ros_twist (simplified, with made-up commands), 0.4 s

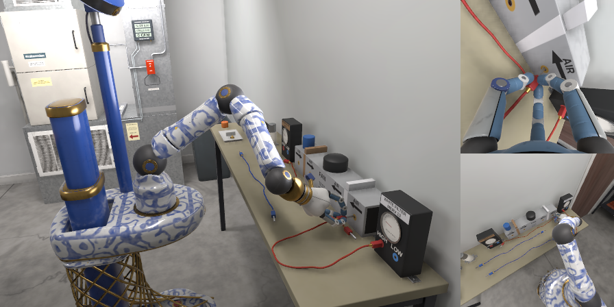R 621 -262 58, 80 6 -59, 36 -84 41, 10, tips 0 -15 147, 8 4 145, -12 9 146. Base. Camera 165 -1058 610, 15 92 -36, 98 -18 -5

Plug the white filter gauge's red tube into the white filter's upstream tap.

twist: {linear: {x: -0.043, y: 0.000, z: -0.001}, angular: {x: 0.00, y: 0.00, z: 0.00}}
gripper: {position: 0.000}
thumb: {thumb_x: 0.000, thumb_y: 0.006, thumb_z: -0.002}
index: {index_x: -0.004, index_y: -0.002, index_z: -0.003}
middle: {middle_x: 0.007, middle_y: -0.001, middle_z: -0.002}
cmd_vel: {linear: {x: 0.000, y: 0.000}, angular: {z: 0.000}}
